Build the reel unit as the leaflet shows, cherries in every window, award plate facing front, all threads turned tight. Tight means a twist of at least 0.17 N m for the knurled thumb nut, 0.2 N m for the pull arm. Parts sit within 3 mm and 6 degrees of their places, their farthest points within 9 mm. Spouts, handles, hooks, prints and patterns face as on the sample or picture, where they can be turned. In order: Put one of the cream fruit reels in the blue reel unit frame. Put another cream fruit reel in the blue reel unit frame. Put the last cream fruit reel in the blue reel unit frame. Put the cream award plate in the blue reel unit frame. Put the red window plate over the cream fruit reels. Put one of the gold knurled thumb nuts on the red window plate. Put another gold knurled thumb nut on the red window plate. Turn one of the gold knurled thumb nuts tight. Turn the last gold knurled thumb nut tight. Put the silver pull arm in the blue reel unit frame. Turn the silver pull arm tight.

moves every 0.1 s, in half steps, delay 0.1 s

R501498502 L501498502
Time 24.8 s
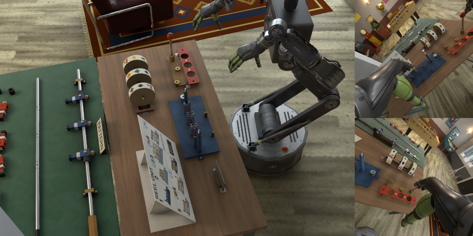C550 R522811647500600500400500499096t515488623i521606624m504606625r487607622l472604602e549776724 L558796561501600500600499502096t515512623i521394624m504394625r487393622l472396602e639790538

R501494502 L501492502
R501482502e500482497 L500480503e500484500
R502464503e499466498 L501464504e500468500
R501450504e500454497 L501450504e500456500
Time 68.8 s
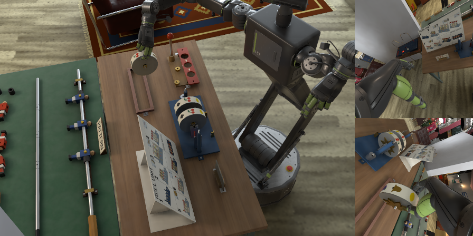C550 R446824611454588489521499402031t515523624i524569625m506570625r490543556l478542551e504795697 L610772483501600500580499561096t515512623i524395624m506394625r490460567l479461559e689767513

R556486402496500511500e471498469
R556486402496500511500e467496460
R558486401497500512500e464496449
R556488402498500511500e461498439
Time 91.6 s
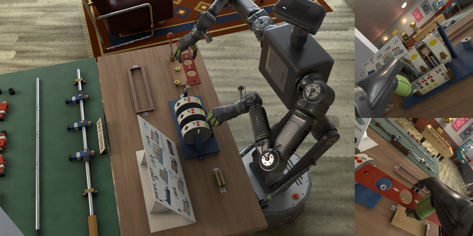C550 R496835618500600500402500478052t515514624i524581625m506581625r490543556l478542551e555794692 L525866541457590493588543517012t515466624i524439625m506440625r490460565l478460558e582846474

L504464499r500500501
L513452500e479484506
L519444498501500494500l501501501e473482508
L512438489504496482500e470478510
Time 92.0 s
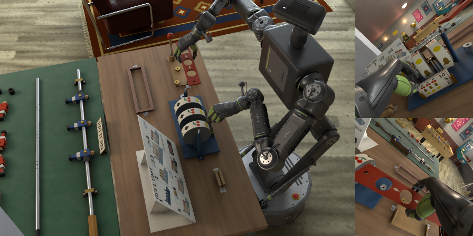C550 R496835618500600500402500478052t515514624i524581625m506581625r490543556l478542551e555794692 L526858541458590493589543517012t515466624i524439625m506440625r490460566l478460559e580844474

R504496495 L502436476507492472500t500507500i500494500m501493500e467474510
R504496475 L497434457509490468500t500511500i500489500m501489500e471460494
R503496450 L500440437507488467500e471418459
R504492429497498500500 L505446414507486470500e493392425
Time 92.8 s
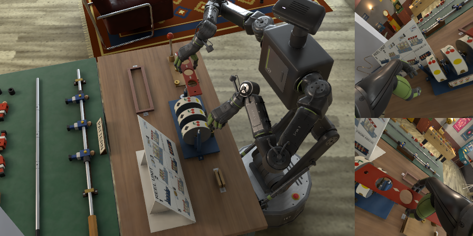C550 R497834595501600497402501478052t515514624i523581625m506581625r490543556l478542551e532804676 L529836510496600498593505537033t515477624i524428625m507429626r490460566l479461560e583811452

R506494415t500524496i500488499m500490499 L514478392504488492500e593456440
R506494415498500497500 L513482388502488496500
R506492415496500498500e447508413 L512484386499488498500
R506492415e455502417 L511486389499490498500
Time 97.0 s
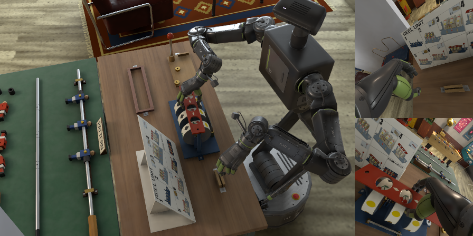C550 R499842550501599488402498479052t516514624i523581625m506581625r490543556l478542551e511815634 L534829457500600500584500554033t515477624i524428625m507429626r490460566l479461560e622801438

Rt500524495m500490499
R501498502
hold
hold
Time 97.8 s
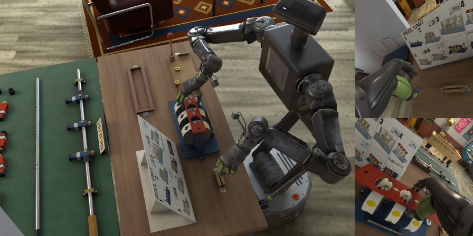C550 R500842550502599489402499478052t515514624i523581625m506581626r490543556l478542551e511815634 L534829457500600500584500554033t515477624i524428625m507429626r490460566l479461560e622801438

R501498504
R501504502
R501508502
R501508502
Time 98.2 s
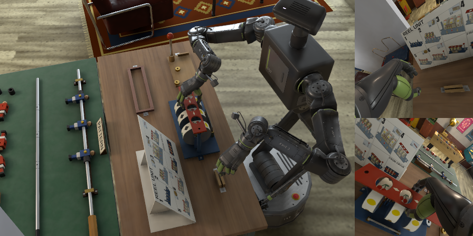C550 R500842550503599489403500477052t515514624i523581625m506581626r490543556l478542551e511815635 L534829457500600500584500554033t515477624i524428625m507429626r490460566l479461560e622801438

R501508504
R501508504
R501508502
R501508502
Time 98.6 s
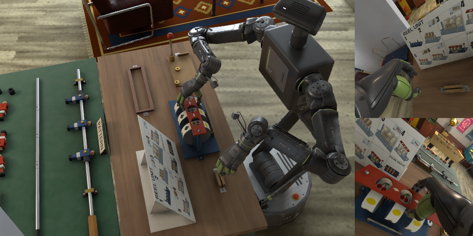C550 R500845551502599489403500477052t515514624i523581625m506581626r490543556l478542551e512816635 L534829457500600500584500554033t515477624i524428625m507429626r490460566l479461560e622801438

R501508502
R501508504
R501508504
R502508503
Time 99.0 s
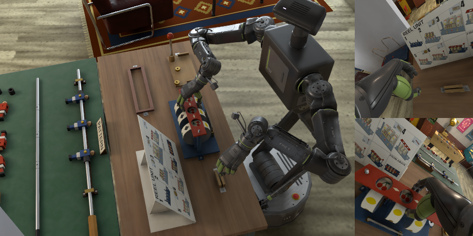C550 R499847550502599489403499477052t515514624i523581625m506581626r490543556l478542551e512818636 L534829457500600500584500554033t515477624i524428625m507429626r490460566l479461560e622801438

R501496502
Rt500524496i500488499
hold
R502498503
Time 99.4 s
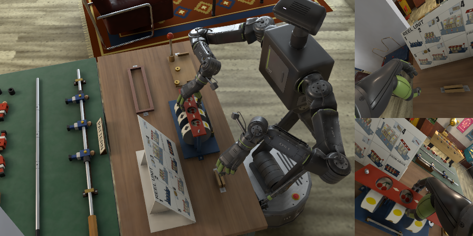C550 R499847550503599489403500477052t515514624i524581626m506581626r490543556l478542551e512818635 L534829457500600500584500554033t515477624i524428625m507429626r490460566l479461560e622801438

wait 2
Rt500516498i500492499m500493499
Rt500504500i500498500m500498500
Rt500498500i500502500m500501500
Rt500497500i500504500m500504500
Rt500493500i500507500m500507500r500500501l500500501
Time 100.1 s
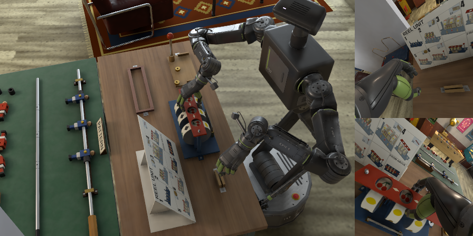C550 R499846550502599489403500477055t515512624i524582626m506582626r490543556l478542551e512818635 L534829457500600500584500554033t515477624i524428625m507429626r490460566l479461560e622801438

Rt500491500i500507500m500508500r500499504l501498503
Rt500495500i500503500m500504500l501497504
Rr500498506l501498505
Rr500500504l500499504
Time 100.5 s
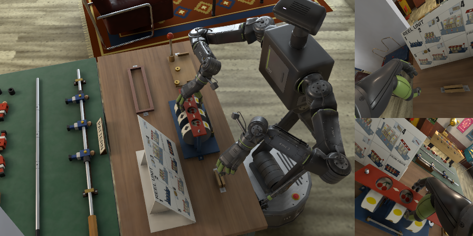C550 R500846550503599489403500477070t515504624i524589626m506589626r490542560l479539554e512818635 L534829457500600500584500554033t515477624i524428625m507429626r490460566l479461560e622801438

Rt500501500r500500504l500500503
Rr500500502
Rr500500502l501500502
hold
R501492502r500500502
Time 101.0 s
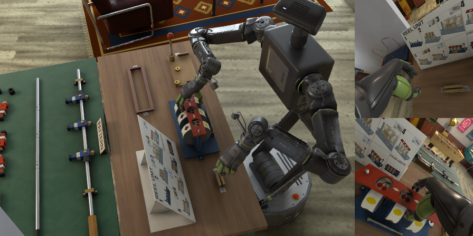C550 R500847550503599489403500477069t515505624i524588626m506589626r490541565l479539559e512818635 L534829457500600500584500554033t515477624i524428625m507429626r490460566l479461560e622801438

R502474503r500499501
R502450506t500508500i500493500m500492500r500499501
R500430513500498500500t500512500i500489500m500488500
R497428530500494500500t500512500i500490500m500488500
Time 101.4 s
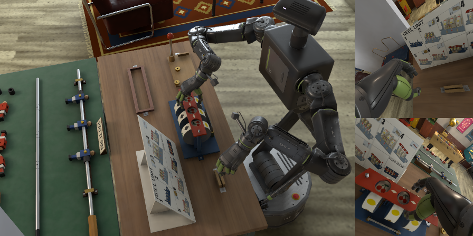C550 R499838551503599489403500476056t515511624i524582626m506582626r490540566l479539560e511813635 L534829457500600500584500554033t515477624i524428625m507429626r490460566l479461560e622801438

R494452565501490502500t500501500i499500500m500499500
R491480594503486500500t500507499i499497499m500496498r500500499l500500499
R490498606503484500500t500503500i500495500m500496500r500500499l500501500e544488622
R489500608501484502500i500495500m500495500r500500501l500500501
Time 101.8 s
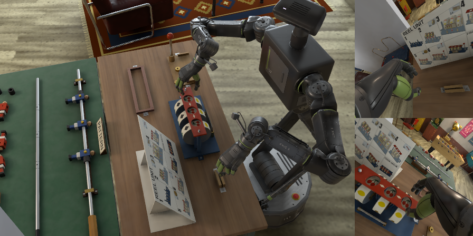C550 R497831568503600491406500467042t515519624i523577625m506576625r490540565l479539559e516809653 L534829457500600500584500554033t515477624i524428625m507429626r490460566l479461560e622801438

R490500606503484500500t500502500i500499500m500499500r500500501l500500501
R490502603503484500500t500512498i499495499m500495498r500500498l500500498
R488502604504484502500t500501500i500498500m500498500r500500499l500500499
R488506604504482502500i500499500m500500501
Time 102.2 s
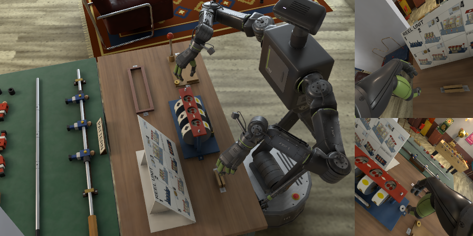C550 R495832591502600494410499456031t515526623i523572625m506571624r490540565l478539558e533805677 L534829457500600500584500554033t515477624i524428625m507429626r490460566l479461560e622801438

R485516599503482500500r500500501l500500501
R481532594501482502500r500500501
R477552582502482503500
R473568568504482502500
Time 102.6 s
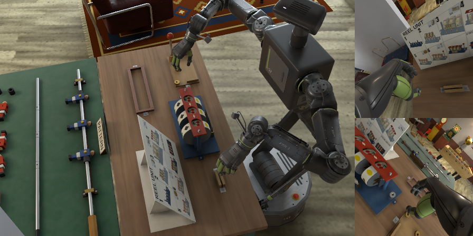C550 R491839611502600496417499444037t515521624i523573625m506573626r490540566l478539559e551796691 L534829457500600500584500554033t515477624i524428625m507429626r490460566l479461560e622801438

R470580553504482502500
R470586543502484503500
R475586534502486503500
R482582526501490502500
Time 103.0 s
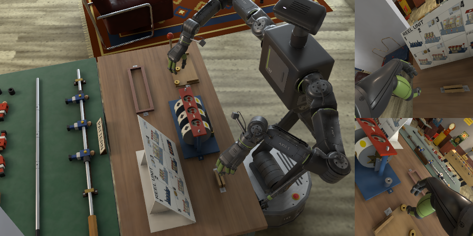C550 R484857621501600499424500434037t515521624i523573625m506573626r490540566l478539559e553796692 L533829457500600500584500554033t515477624i524428625m507429626r490460566l479461560e622801438

R490574517501494502500
R496564511501496502500
R500548503
R502534499
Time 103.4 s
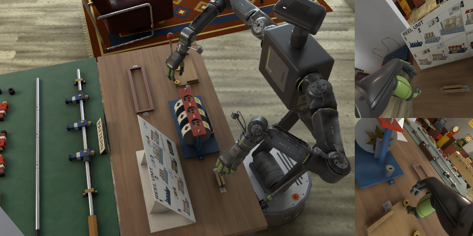C550 R482872624500600499427500432037t515521624i523573625m506573626r490540566l478539559e551800690 L534829457500600500584500554033t515477624i524428625m507429626r490460566l479461560e622801438

R502516499
R502504499
hold
R503498500
hold
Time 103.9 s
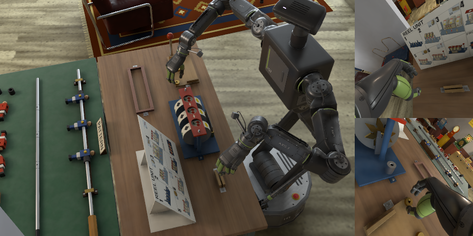C550 R482874624500600499427500432037t515521624i523573625m506573626r490540566l478539559e551801690 L534829457500600500584500554033t515477624i524428625m507429626r490460566l479461560e622801438

hold
hold
hold
R503498498
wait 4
R501502502
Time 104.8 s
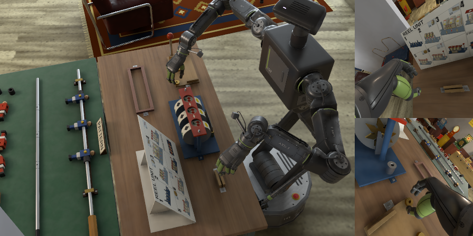C550 R482874623500600499427500432037t515521624i523573625m506573626r490540566l478539559e551801690 L534829457500600500584500554033t515477624i524428625m507429626r490460566l479461560e622801438

R502508503
R502510503
R501510502503500500500
R501508502
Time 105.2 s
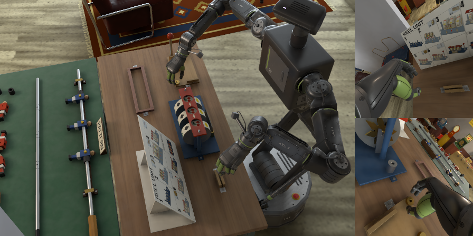C550 R482877624500600500427500432037t515521624i523573625m506573626r490540566l478539559e550801690 L534829457500600500584500554033t515477624i524428625m507429626r490460566l479461560e622801438

R503508500
R502508499
R502508499
R500508500
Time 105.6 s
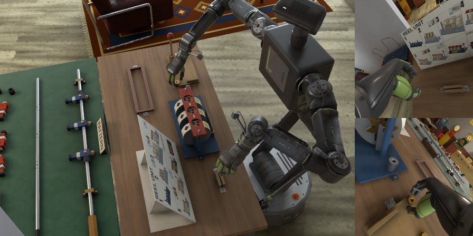C550 R483879624500600501427500432037t515521624i523573625m506573626r490540566l478539559e550802689 L534829457500600500584500554033t515477624i524428625m507429626r490460566l479461560e622801438

R501510502
R503510500
R503508500
R503498500
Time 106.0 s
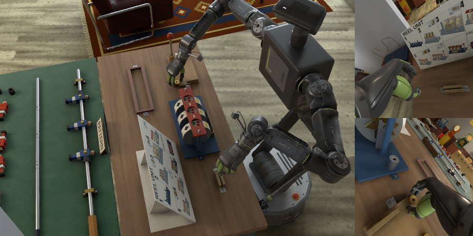C550 R482881624500600500427500432038t515520624i523573625m506573626r490540566l478539559e549803689 L534829457500600500584500554033t515477624i524428625m507429626r490460566l479461560e622801438

hold
hold
hold
hold
hold
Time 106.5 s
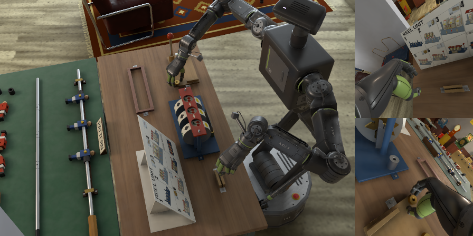C550 R482881624500600501427500432038t515520624i523573625m506573626r490540566l478539559e550803689 L534829457500600500584500554033t515477624i524428625m507429626r490460566l479461560e622801438

Rt499503500i500498500m500497500
R502496503t500512500i500488500m500487500
hold
Rt500510500i500492500m500494499
Rt500500499i500499500m500498499
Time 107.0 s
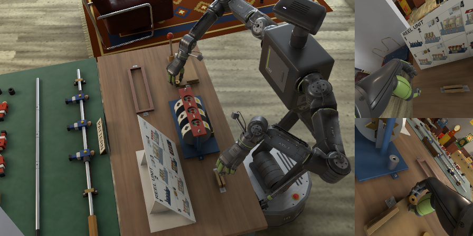C550 R483880624500600501427500432021t515528625i524564626m506564626r490540566l478539559e550803689 L534829457500600500584500554033t515477624i524428625m507429626r490460566l479461560e622801438

Rt500506498i500498499m500496498r500500499l501500499
R503496500t501511496i499495498m500492497r500500497l501500497
R503476500t501515496i499493498m500492497
R503454498r500500497
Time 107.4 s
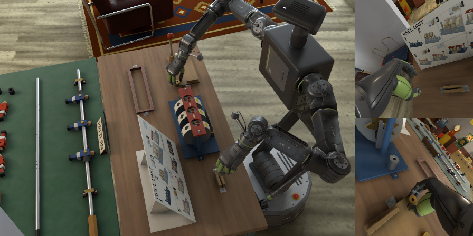C550 R483879624500600500427500432019t515529624i524563625m506563626r490540563l479539557e550802690 L534829457500600500584500554033t515477624i524428625m507429626r490460566l479461560e622801438

R505438484m500492497r500500497l501501498
R510428467l501501498
R514418452r500500497l500501498
R518410444500498500500
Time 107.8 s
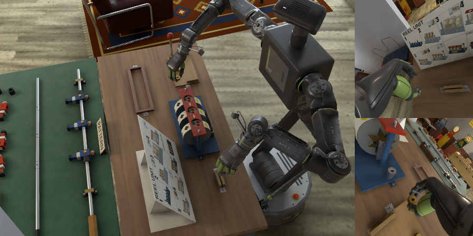C550 R484864618500600500427500432019t515529624i524563625m506563626r490540561l479540555e551799690 L534829457500600500584500554033t515477624i524428625m507429626r490460566l479461560e622801438

R519406443500494500500t501514496r500501497l500500498
R523404448500490500500
R526402448500488500500r500501498l500501498
R526404448500486500500
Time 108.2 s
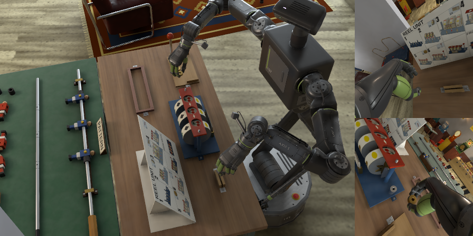C550 R488844606500600500431500428019t515529624i524563625m506563626r490541558l479541553e546801687 L534829457500600500584500554033t515477624i524428625m507429626r490460566l479461560e622801438

R526412438500486500500
R527426427500484500500r499501499l500501499
R525450411499484498500e426518435
R524474399500486500500
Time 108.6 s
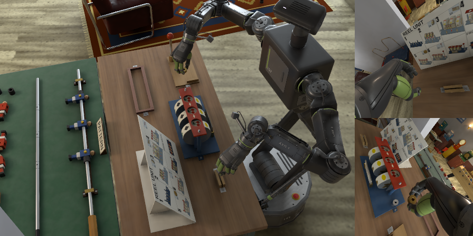C550 R494829590500600500439500420019t515529624i524563625m506563626r490542557l478542551e533805677 L534829457500600500584500554033t515477624i524428625m507429626r490460566l479461560e622801438

R523490395500488500500r500502499
R525498394500486500500
R523500395498486501500
R524500392498488501500
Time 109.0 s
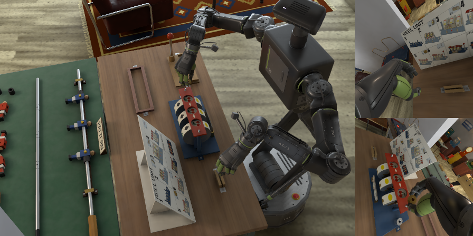C550 R498828567500600500448500415019t515529624i524563625m506563626r490543556l478542551e519809658 L534829457500600500584500554033t515477624i524428625m507429626r490460566l479461560e622801438

R524502392500488500500
R522500393500486500500
R523500395498486501500
R523500395498488501500e479496403
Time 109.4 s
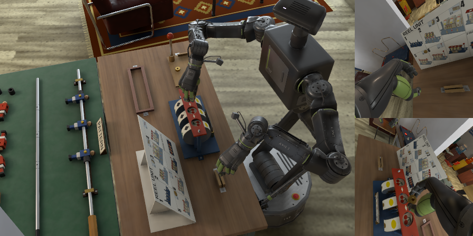C550 R503829543500600500456500410019t515529624i524563625m506563626r490543556l478542551e510810635 L534829457500600500584500554033t515477624i524428625m507429626r490460566l479461560e622801438

R523502395498488501500e486494402
R522500396498486501500e494496402
R520510407498486501500e501502414
R517520422498488501500e505506431
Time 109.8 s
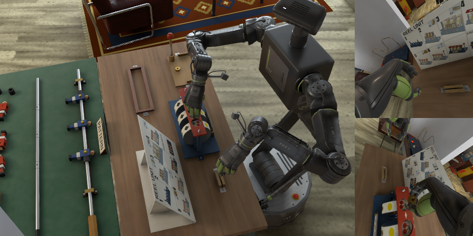C550 R507830521500600500465500406019t515529624i524563625m506563626r490543556l478542551e509809614 L534829456500600500584500554033t515477624i524428625m507429626r490460566l479461560e622801438

R511528454498492501500
R505530484497494500500
R501520502
R501508504
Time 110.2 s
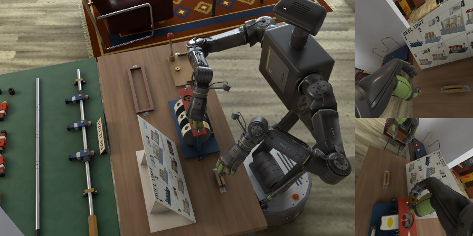C550 R509836514500600500470500405019t515529624i524563625m506563626r490543556l478542551e510811609 L534829457500600500584500554033t515477624i524428625m507429626r490460566l479461560e622801438

hold
hold
hold
hold
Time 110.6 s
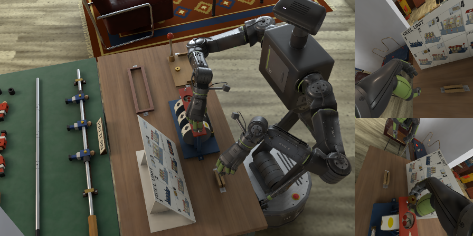C550 R509837514500600499470499405019t515529624i524563625m506563626r490543556l478542551e510812610 L534829457500600500584500554033t515477624i524428625m507429626r490460566l479461560e622801438

hold
hold
hold
R501498504
hold
R501498504
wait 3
R500504503t502516496i499492498
R497510502t502517495i499492497m499491496
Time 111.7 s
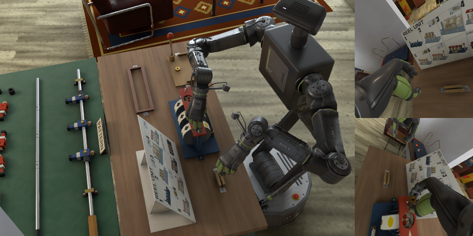C550 R508837514500600499470499405019t515529624i524563625m506563626r490543556l478542551e510813610 L534829457500600500584500554033t515477624i524428625m507429626r490460566l479461560e622801438

R496512501
R497510502
R501510502
R502508503
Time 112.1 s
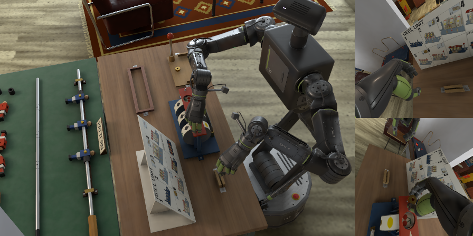C550 R507840514500600499470500405018t516529624i524563625m506563625r490543556l478542551e510814610 L534829457500600500584500554033t515477624i524428625m507429626r490460566l479461560e622801438

R502508503
R500508503501500502500
hold
hold
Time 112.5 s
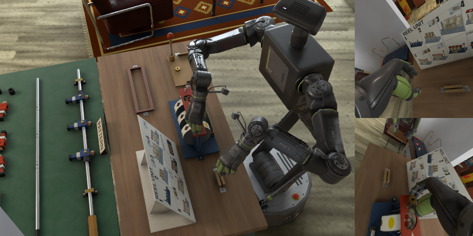C550 R508842514500600500470500405019t516529624i524563625m506563625r490543556l478542551e510815610 L534829457500600500584500554033t515477624i524428625m507429626r490460566l479461560e622801438

R501498504
hold
R500498503500506500500t500516495m500492497
R501498504500542500500
R502496503500582500500
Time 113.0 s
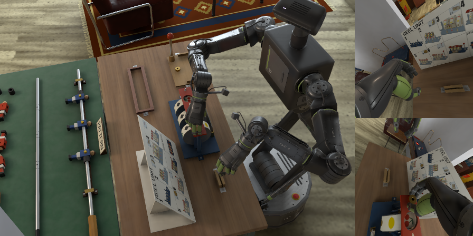C550 R508842514500600500469500405018t516529624i524563625m506563625r490543556l478542551e510815610 L534829457500600500584500554033t515477624i524428625m507429626r490460566l479461560e622801438

R501496502500604500500t499514496i498492498m500493498
R501496502498610501500t499516495i498491497m500492497e512484426
R502498503498612501500e508446421
R501498504501606502500e509420423
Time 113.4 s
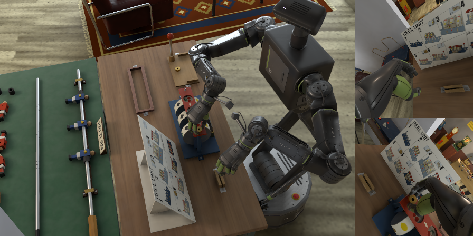C550 R508842514500600500411500455019t515530624i524563625m506563626r490543556l478542551e512811596 L534829457500600500584500554033t515477624i524428625m507429626r490460566l479461560e622801438

R501496504501570502500e511440444
R501496504500530500500
hold
R499496506500500500500
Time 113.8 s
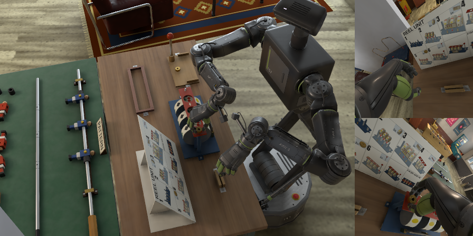C550 R508842514500600500400500496019t515529624i524563625m506563626r490543556l478542551e514803589 L534829456500600500584500554033t515477624i524428625m507429626r490460566l479461560e622801438

R501498504500500500500
hold
hold
hold
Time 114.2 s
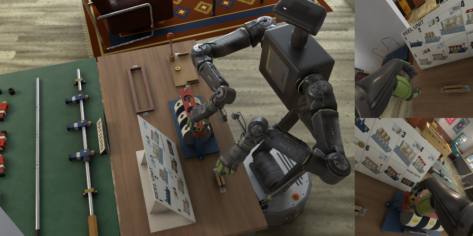C550 R508842514500600500400500497019t515529624i524563625m506563626r490543556l478542551e514803589 L534829457500600500584500554033t515477624i524428625m507429626r490460566l479461560e622801438

Rt501515496i499493498
Rt500507498i499497499m500497499
Rt500499500i500501500m500501500
Rt500497500i500503500m500503500
Rt500496500i500504500m500505500
R502498503t499493500i500508500m500508500r500499502l500499501
Rt499495500i500506500r500498506l501498505
